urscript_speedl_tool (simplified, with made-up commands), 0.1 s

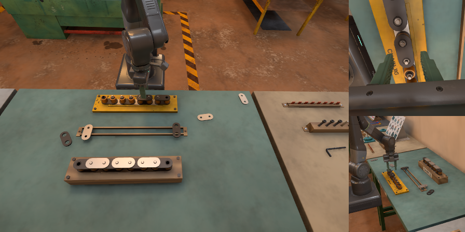R -102 532 523, 0 100 -1, -6 -1 -100, 45. Base. Camera 626, 4 80 60, 100 -5 0

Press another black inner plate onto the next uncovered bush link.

speedl(in_tool([0.095, 0.074, -0.017, 0.00, 0.00, 0.72]), a=5)
rq_move(152)
set_base([0.000, 0.000, 0.00])
